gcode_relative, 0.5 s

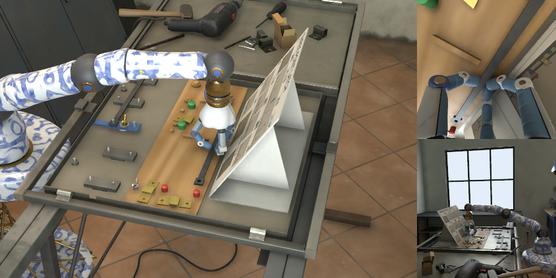R 681 14 911, 0 -1 -100, 100 0 0, 8, tips 0 -21 133, 6 5 133, -6 5 133. Base. Camera 1014 -1362 2024, -20 77 -61, 97 26 1

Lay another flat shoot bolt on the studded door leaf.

G91 G1 X-0.7 Y0.7 Z26.3 A0.0 B0.0 C0.0 S0.0
M100 (thumb) 0.0 2.2 -0.8
M100 (index) -2.9 -1.5 -1.5
M100 (middle) 3.4 -2.3 -2.3
